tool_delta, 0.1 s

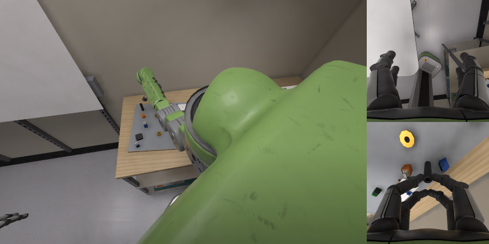R -157 702 662, 18 97 18, -70 0 71, 12, tips 18 -14 146, 18 14 146, -18 6 143, -18 -6 143. L -579 581 -72, 0 100 0, 5 0 100, 126, tips 18 74 147, 18 -74 147, -18 -74 147, -18 74 147. Base. Head -56 55. Camera 782, 0 82 57, 100 0 0

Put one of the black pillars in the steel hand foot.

R501499500500500500488t500512494i500483493m500492496r500509496 L500500500 B500500500
